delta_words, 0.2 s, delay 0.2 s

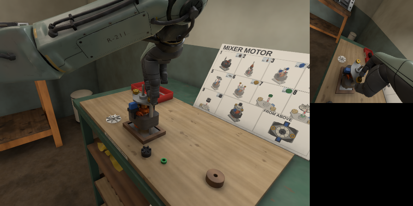R -5 192 447, 0 100 0, -23 0 97, 13, tips 20 33 149, 21 79 150, 8 52 88, -13 48 79. Camera 350, 1 43 90, 100 -2 0

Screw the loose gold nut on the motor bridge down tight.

R left 1 down 1 close 4t499505500i500496500m500500500r500500499
